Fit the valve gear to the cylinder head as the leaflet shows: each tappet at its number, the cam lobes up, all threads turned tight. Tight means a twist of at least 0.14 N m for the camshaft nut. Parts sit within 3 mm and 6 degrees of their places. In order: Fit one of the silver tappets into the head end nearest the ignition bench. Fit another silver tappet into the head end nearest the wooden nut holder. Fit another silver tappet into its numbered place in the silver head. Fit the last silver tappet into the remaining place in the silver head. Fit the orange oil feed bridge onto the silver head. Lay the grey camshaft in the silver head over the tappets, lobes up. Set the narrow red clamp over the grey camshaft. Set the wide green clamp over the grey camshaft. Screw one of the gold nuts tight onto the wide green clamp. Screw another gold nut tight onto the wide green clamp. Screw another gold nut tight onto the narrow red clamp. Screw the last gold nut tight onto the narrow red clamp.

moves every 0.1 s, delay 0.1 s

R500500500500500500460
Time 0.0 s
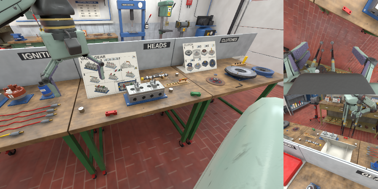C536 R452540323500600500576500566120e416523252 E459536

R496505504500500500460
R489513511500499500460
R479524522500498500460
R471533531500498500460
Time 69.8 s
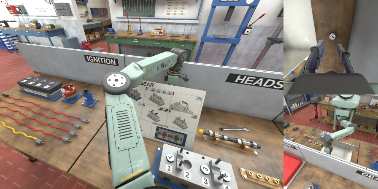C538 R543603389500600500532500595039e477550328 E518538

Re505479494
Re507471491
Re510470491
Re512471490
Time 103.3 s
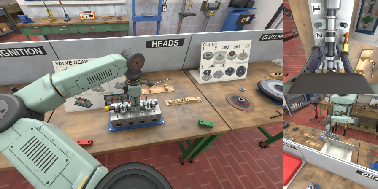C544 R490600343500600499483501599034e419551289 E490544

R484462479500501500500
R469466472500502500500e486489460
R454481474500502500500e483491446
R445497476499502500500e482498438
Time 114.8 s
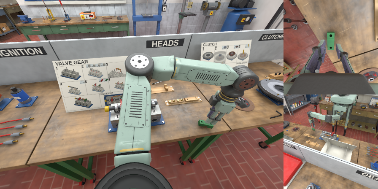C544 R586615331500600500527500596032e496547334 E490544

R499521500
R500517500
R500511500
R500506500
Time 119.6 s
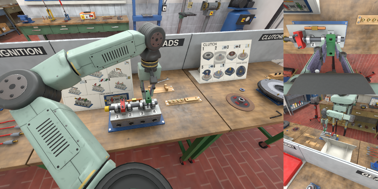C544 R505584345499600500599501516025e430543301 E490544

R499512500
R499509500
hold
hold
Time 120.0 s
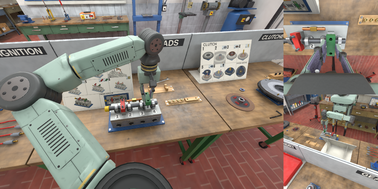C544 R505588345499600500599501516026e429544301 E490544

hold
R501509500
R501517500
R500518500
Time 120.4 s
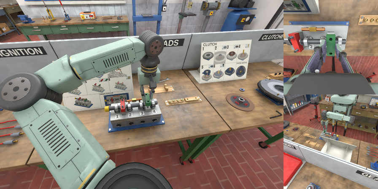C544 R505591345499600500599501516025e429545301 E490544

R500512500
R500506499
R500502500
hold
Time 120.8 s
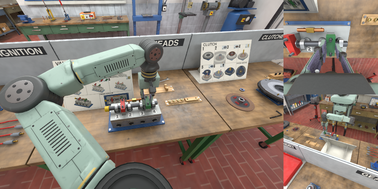C544 R505595345499600500599501516025e428548301 E490544

hold
R500501500500499500511
hold
R500501500500500500500
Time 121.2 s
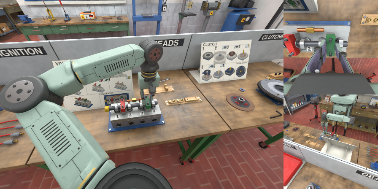C544 R505595345500600500599500517030e428548301 E490544

hold
hold
hold
R500493500
R501481501500498500500
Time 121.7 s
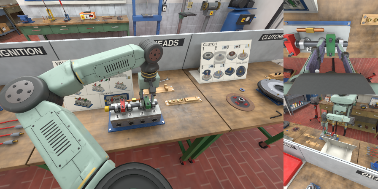C544 R505595345500600500599500517037e428548301 E490544

R513475509500488500500
R532478522500472500500
R546494531500459500500e543479532
R550515532500452500500e543497537
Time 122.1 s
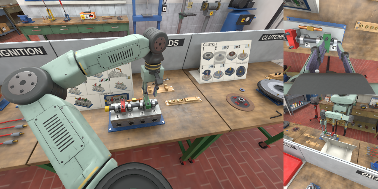C544 R514586351500600499591501542037e439539309 E490544

R548532530501449500500e541505535
R546540530501450500500e539517534
R544541527501452500500e538522531
R540539524501456499500e536520526
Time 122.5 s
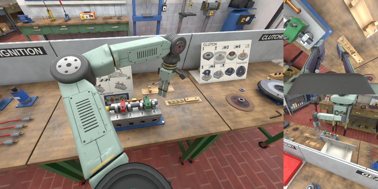C544 R531597363499600499548501588037e453542320 E490544

R530535519502467499500
R518532511501480499500
R507525504501492500500
R501515501
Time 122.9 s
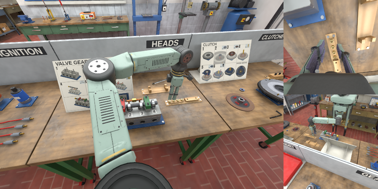C544 R544612370500600499502501600037e464549329 E490544

R500506500
R500503500500500499500
R500501500
hold
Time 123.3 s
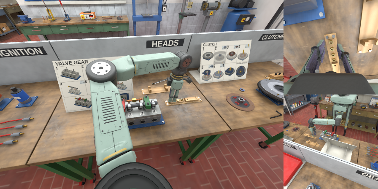C544 R545616371500600500500500600037e465551329 E490544

hold
hold
R498506501500499500489
R496512501
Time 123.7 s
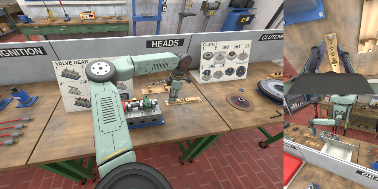C544 R545616371500600499500501600037e464551329 E490544

R497515501
R499515500
R501511500
R500507500
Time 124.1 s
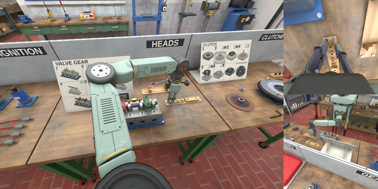C544 R544622371500600499499501600026e463554330 E490544

hold
hold
hold
R500500500500500500474
hold
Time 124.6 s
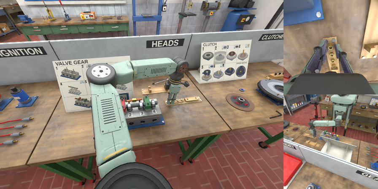C544 R544623371500600499499501600025e463554330 E490544

hold
hold
hold
hold
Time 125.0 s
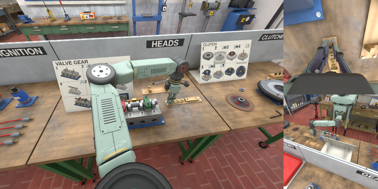C544 R544623371500600499499501600012e463554330 E490544

hold
hold
hold
hold
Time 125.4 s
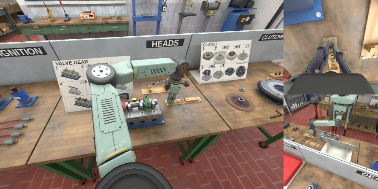C544 R544623371500600499499501600011e463554330 E490544

R500493500
R500481500
R495471498500489500500
R488467494500469500500
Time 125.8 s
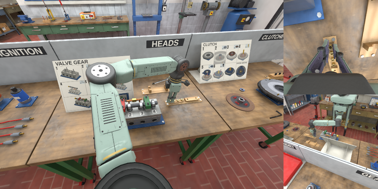C544 R544620371500600499499501600011e463553329 E490544

R481471490500454500500
R478476488500446500500e480487486
R477480488499443500500e477497487
R476483488499443500500e478500488
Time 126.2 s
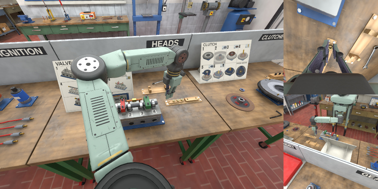C544 R537607368501600500444500583011e457544324 E490544

R476483488499443501500e479497486
R477482488500443500500e480496485
R477482488500443500500e481495485
R477482488499443500500e482496485
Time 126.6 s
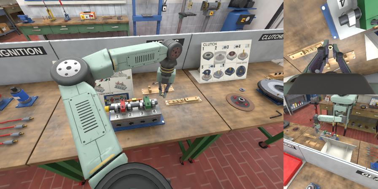C544 R525598362501600501400501503011e445543316 E490544

R477482488499443500500e483490482
R477482488499442500500e483493482
R477481488499442500500e484491481
R477482488499444500500e485496483
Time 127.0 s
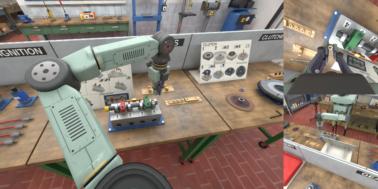C544 R516591357501600501430501428011e438540308 E490544

R477482488500444501500e486490479
R478483489500446501500e489482475
R482491491500456500500
R489505494499472500500
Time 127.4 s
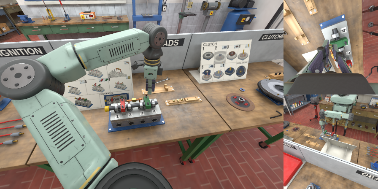C544 R506583352500600501502501400011e433533298 E490544

R495514498499487500500
R499512500
R500505500
R500502500
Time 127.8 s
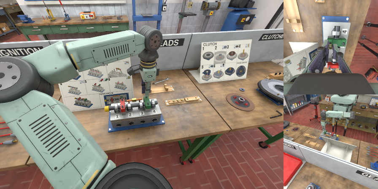C544 R504587351500600500519500402011e432533297 E490544

hold
hold
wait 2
R500501501500496500500
R500503501500493500500
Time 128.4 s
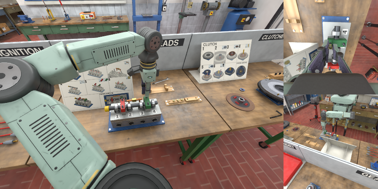C544 R504588351500600500519500402011e432534297 E490544

R500509501
R500513500
R500510500
hold
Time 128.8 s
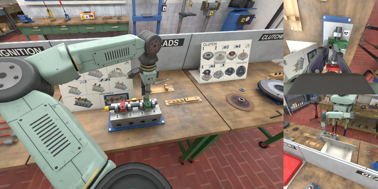C544 R504591351500600500525500403011e432534297 E490544

hold
R500502500500525500500
R500502500500549500500e494524510
R500502501500560500500
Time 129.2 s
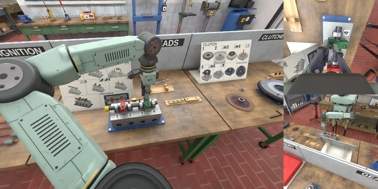C544 R504591351500600500512500401011e431536298 E490544

R500502501500563500500
R500502501500564500500
R500502501500563500500
R500502501500563500500e499511504
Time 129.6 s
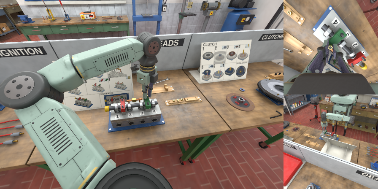C544 R504592351500600500432500427011e429546302 E490544

R500502501500562500500e500504502
R501502501499563500500e499500500
R501502501499564500500e501502502
R501502501500562500500e501500501
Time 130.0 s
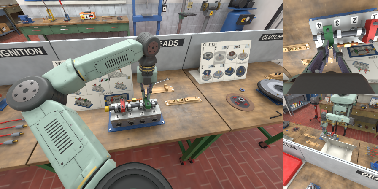C544 R504592351500600500400500508011e429549304 E490544

R501502501500562500500e500502501
R501502501500563500500e501499501
R501502501500563500500e501501501
R501502501500563500500e501498500
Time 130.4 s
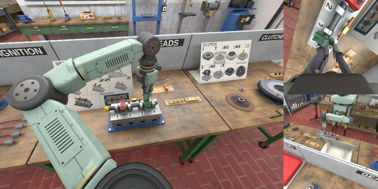C544 R504592352500600500444500583011e429549304 E490544

R501502500500562500500e502501502
R501502500500562500500e501500501
R501501500500563500500e501502502
R501501500500563500500e501498500
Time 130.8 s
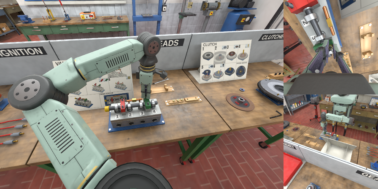C544 R504592352500600500530500595011e430549304 E490544

R501501500500563500500e501501501
R501501500500563500500e500500500
R501501500500563500500e500501501
R500501500500562500500e501498500
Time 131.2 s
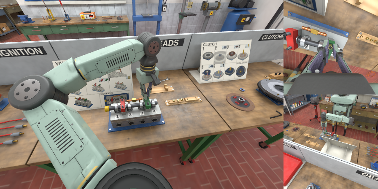C544 R504592351500600500593500536011e430549304 E490544

R500501500500562500500
R500501500500562501500
R500501500500559501500
R500501500500538500500
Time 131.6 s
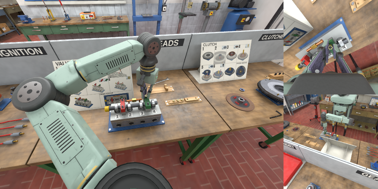C544 R504592351500600500587500450011e430552305 E490544

hold
hold
R500501501500500500500
hold
hold
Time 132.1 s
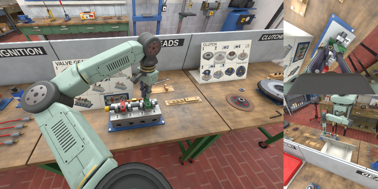C544 R504592351500600500565500424011e430556307 E490544

R501501501500475500510e500488496
R501501501500450500500
R500501501500437500500
R500500500500437500500
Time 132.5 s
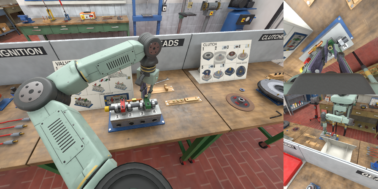C544 R505592351499600500596500471022e430550304 E490544

R500499500500438500500
R500499501500438500500
R499499501500438500500e502481491
R499500501501439500500e501490495
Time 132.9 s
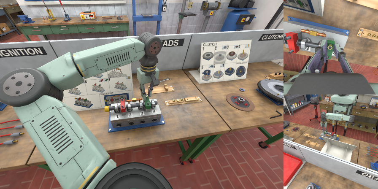C544 R505592352499600500588501547021e430543302 E490544

R499500500501438500500e499501499
R500500500500438500500e499500499
R500500500500438499500e499503500
R499500500500437500500e499500499
